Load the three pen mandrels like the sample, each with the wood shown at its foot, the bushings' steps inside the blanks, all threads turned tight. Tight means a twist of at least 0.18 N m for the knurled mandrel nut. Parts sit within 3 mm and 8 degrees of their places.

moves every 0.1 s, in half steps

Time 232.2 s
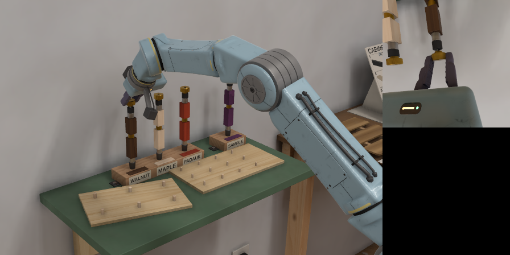C523 R458626589458575551424501435025e536584504

hold
hold
R500498500500500500510
R500500500503500503504
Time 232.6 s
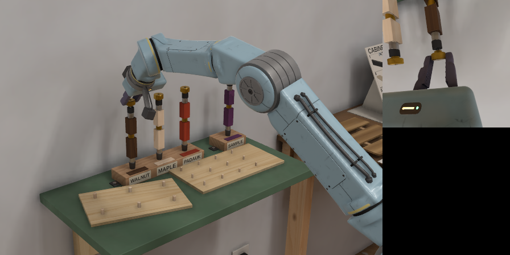C523 R458626589458575551423501436030e535584503

R499504501511500509500
R497506500519500515500
R499502499523500520500
R500498500524500521500
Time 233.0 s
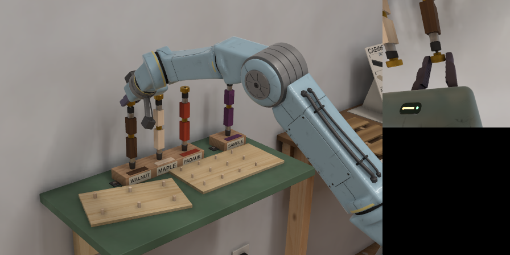C523 R458627589450561561423501436029e537580499

R500498500524502521500
R500500500523502520500
R507500502516500512500
R508502512
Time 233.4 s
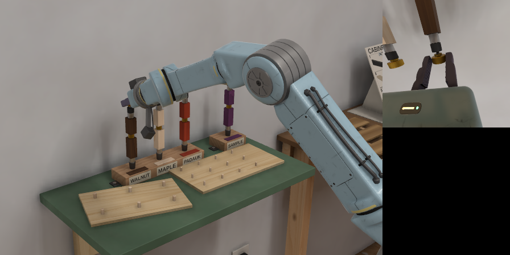C523 R458627589444546569423501436029e537577495

R484506536
R463512558
R463512539
R479506500
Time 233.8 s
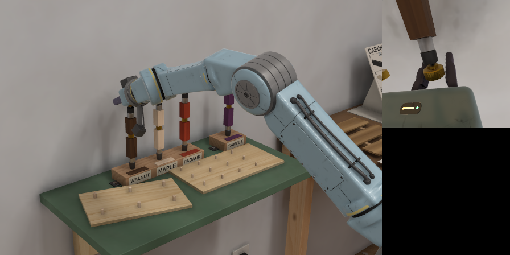C523 R452628596444546569423501437029e533585501

R512494462
R540488445
R540488464
R523498501
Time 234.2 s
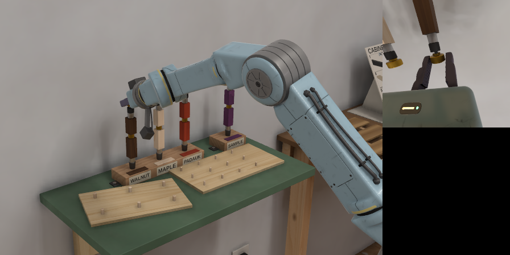C523 R458627588444546569423501437029e537578495

R490510539
R463512558
R461512540
R477506502
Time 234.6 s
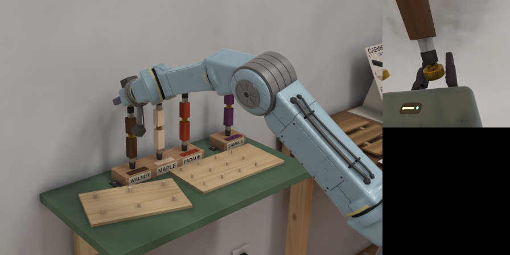C523 R452629596444546569423501437029e533585501

R512494462
R540488445
R540488464
R523498501
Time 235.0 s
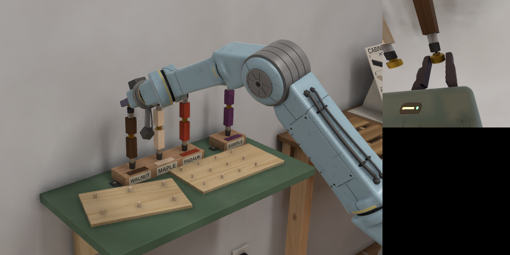C523 R458627589444546569423501437029e537578495

R490510539
R463512558
R461512540
R479506500
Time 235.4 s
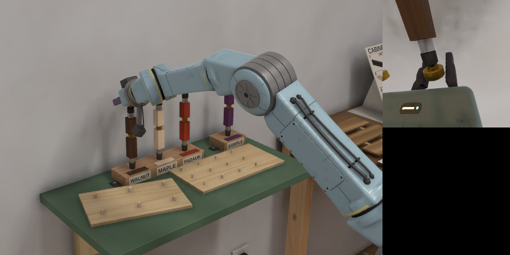C523 R452629596444547569423501437029e533585501

R512494462
R538488447
R542488462
R524496500
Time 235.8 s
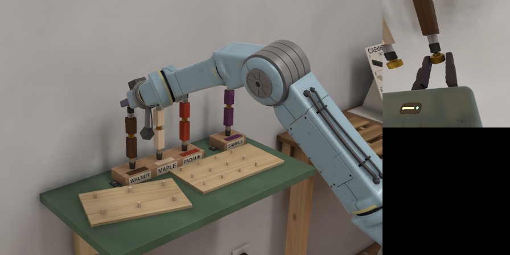C523 R458627589444546569423501437029e537578495

R490508539
R463514558
R461512540
R477506502
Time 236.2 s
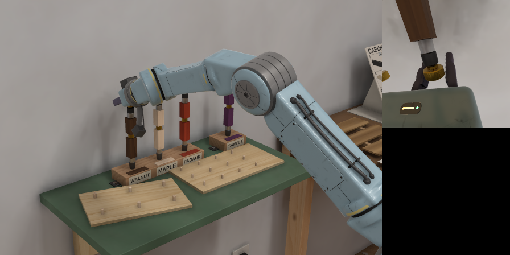C523 R452629596444546569423501437029e533585501

R512494462
R540488445
R542488462
R524496500
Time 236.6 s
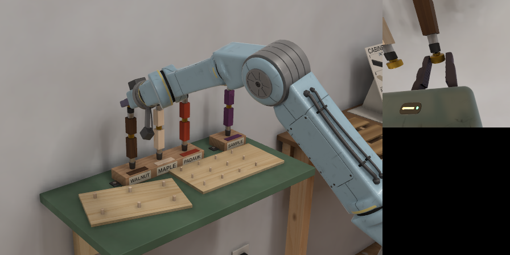C523 R458627589444546569423501437029e537578495

R490510539
R463512558
R461512540
R479508503
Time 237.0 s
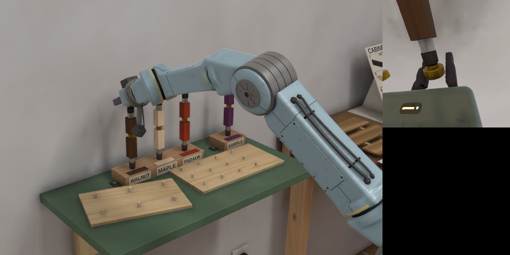C523 R452629596444547569423501437029e533585501

R509496462
R540488445
R540488464
R524496500
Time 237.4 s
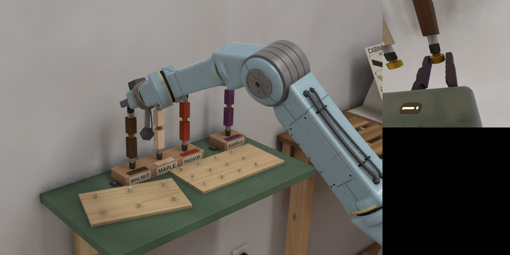C523 R458627589444546569423501437029e537578495

R490508539
R463512558
R461512540
R479506503
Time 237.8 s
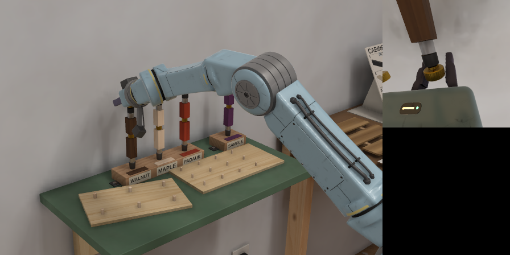C523 R452629596444547569423501437029e533585502

R510492461
R538488444
R531488453
hold
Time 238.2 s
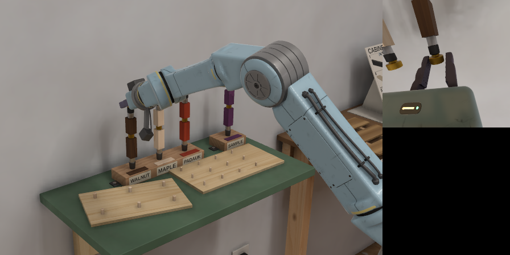C523 R457627588444546569422501437031e536578495

R497500494
hold
hold
hold
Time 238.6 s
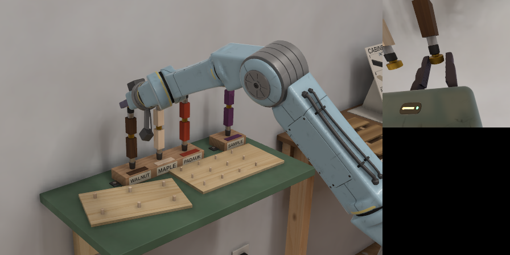C523 R457627588444546569422501437030e536578494

R506500503
R511502515
R488506540
R463510558
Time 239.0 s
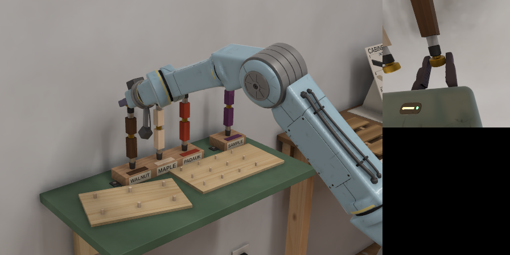C523 R455628593444546569423501436029e536580498

R463512539
R479506500
R510496461
R540488445
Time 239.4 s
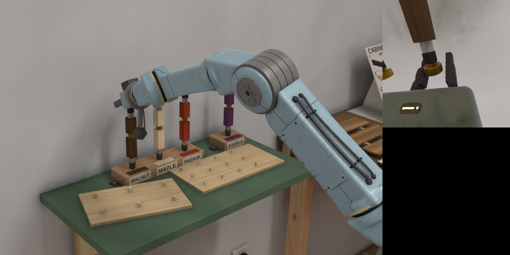C523 R455629592444546569423501437030e533583499

R542488462
R523496501
R488510540
R463512558
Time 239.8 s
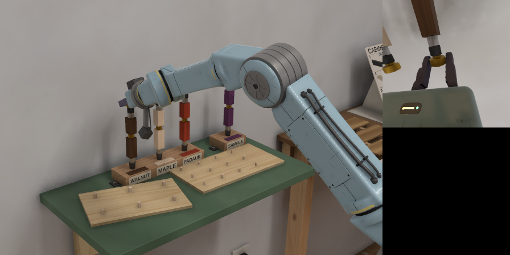C523 R455628592444546569423501436029e536580498

R463512539
R479506503
R510494461
R538488444
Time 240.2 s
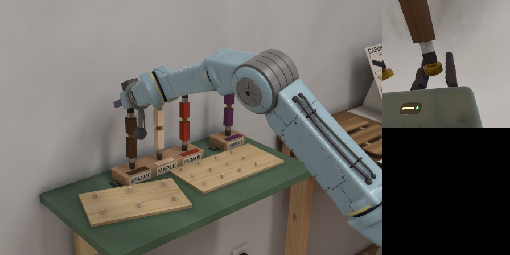C523 R454629592444546569423501437030e533583499

R542488462
R524496500
R490508539
R463510558
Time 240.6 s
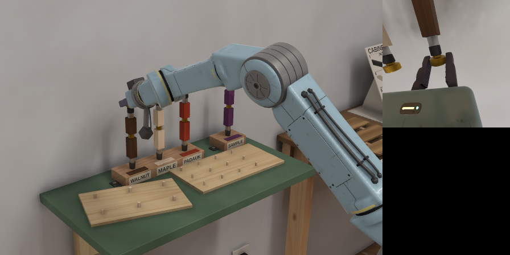C523 R455628592444546569423501436029e536579498

R461512540
R477506504
R509496462
R538488444500498500500
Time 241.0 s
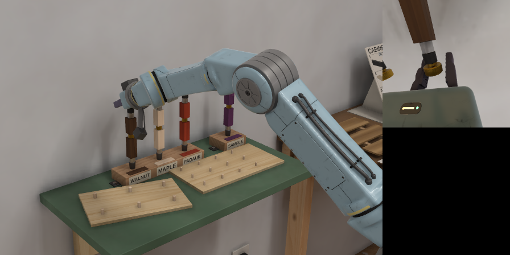C523 R454629592444546569423501436030e533583499

R535490458499490501500
R516496485500480500500
R507500502499476499500
R506494500500474500500
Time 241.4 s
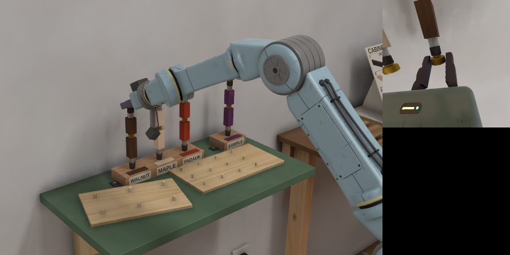C523 R458628588435547560433501426029e545576504

R504496499500474500500
R503496497500476500500
hold
hold
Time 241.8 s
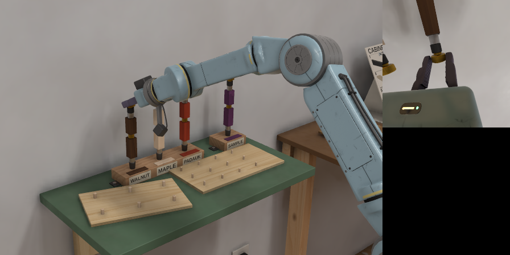C523 R458627588428547551443501418029e556578515

R500500500500498500500
R503500503500498500487
hold
hold
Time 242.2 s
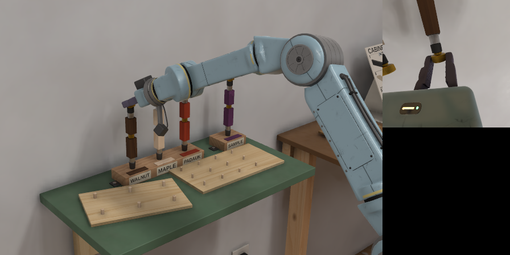C523 R459627588427547550444501417025e557578516

hold
R500502500500504500500
R499502501500514500500
R498504504500524500500
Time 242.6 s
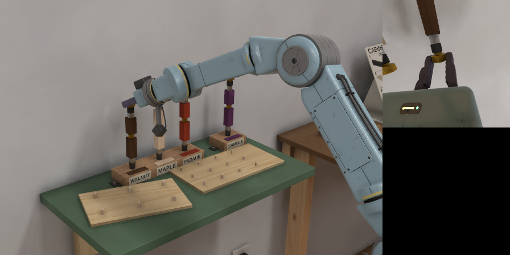C523 R458627588430547555439501421025e555577513

R498504504500528500500
R500504503500528500500
R501504504499528499500
R500504506499530499500
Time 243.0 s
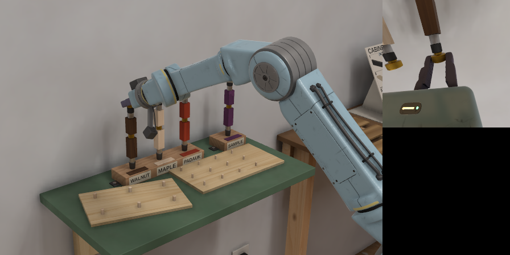C523 R458627589443547567424501435025e540577499

R500504506499530501500
R500504506499532501500
R503502506500536500500
R501502507500538500500e428558447
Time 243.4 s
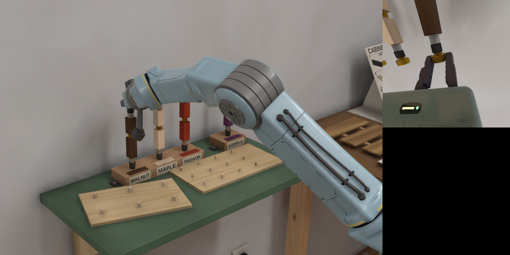C523 R458627590461546579410501455024e524584485

R503502506500538500500
R503502506500538500500
R501500504500540500500
R503500506500540500500
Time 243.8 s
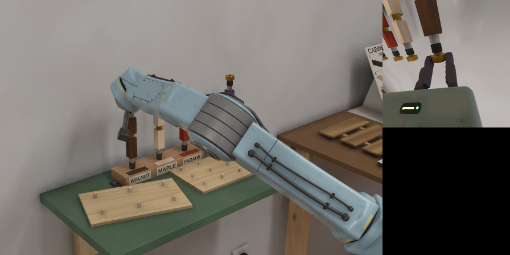C523 R458627591484547587402500482025e513598478

R503500506500538500500
R501500504501532499500
R501500504501520499500
hold
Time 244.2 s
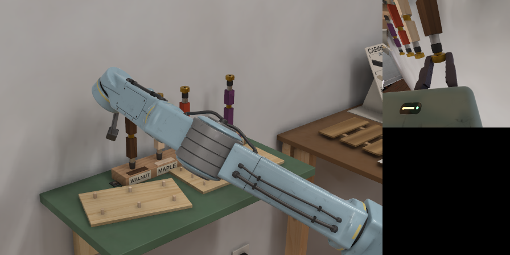C523 R458627591501547588400501501025e507609481

hold
R500500500500500500510
hold
R497498497
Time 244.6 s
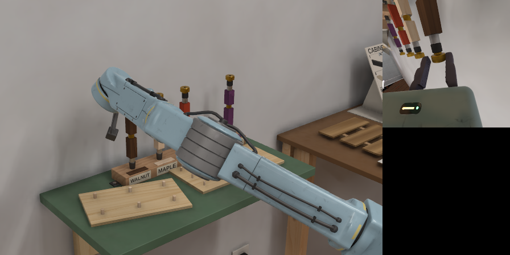C523 R458627591501547588400501501035e507609481

R496494490
R496492469
R504488451499498501537
R526484455490488501500
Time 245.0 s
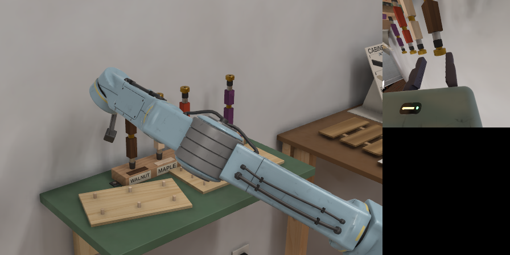C523 R458625584499548588400500499047e507606475

R552486472483478499500
R566490489479474498500
R564494499478472496500
R566494508476472495500
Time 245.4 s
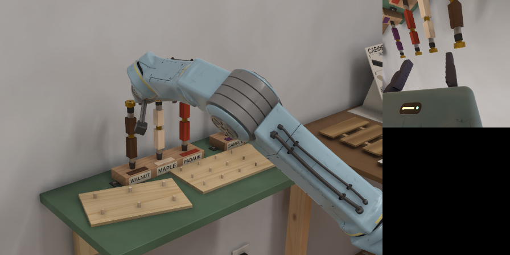C523 R472623582484561578402501479072e520585472

R569492508476472495500
R565492506478470493500
R565492506479472492500
R568492506478472490500
